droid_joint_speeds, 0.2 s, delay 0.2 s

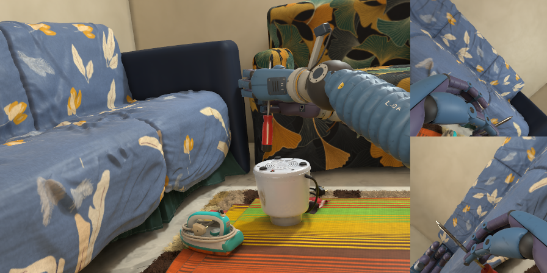R joints 32 25 -32 116 -26 -8 143, 682 -2 513, 33 93 18, 94 -34 6, 1, tips 15 33 144, 23 50 142, 5 49 143, -11 48 137. L joints 41 42 -37 126 3 -21 129, 667 47 570, 26 -97 0, -97 -26 0, 34, tips 15 -17 144, 23 -66 142, 6 -66 142, -10 -67 137. Torso joints 24. Camera 435 1004 638, 38 -90 -19, -92 -36 -12

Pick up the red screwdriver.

[0.00, 0.00, 0.00, 0.00, 0.00, 0.00, 0.00, 1.00, 0.000, 0.000, 0.000, 0.000, 0.000, 0.000, 0.001, -0.002, -0.006, 0.000, 0.000, 0.000, 0.25, 0.00, -0.22, 0.01, -0.07, -0.20, -0.26, 0.77, 0.000, -0.008, 0.000, 0.003, 0.004, 0.000, 0.000, 0.013, 0.000, 0.000, 0.017, 0.000, 0.000]
